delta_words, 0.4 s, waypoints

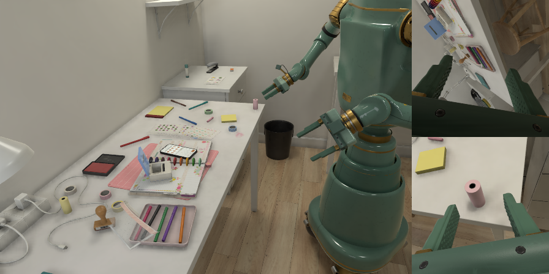R 277 570 1533, -84 54 -2, -2 -1 100, 60. L 272 465 792, -83 55 7, 33 60 -73, 72. Base. Camera 1382, -3 46 89, 100 7 0

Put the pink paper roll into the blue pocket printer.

R left 8 down 7 near 3 tipaway 0 close 4 L right 0
